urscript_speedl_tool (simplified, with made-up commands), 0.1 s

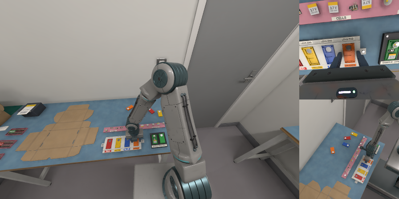R -99 708 327, -1 100 0, 100 1 10, 47. Base. Camera 734, 0 68 73, 100 0 0

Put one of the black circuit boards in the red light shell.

speedl(in_tool([0.011, -0.009, -0.070, 0.00, 0.00, 0.09]), a=5)
rq_move(147)
set_base([0.000, 0.000, 0.00])
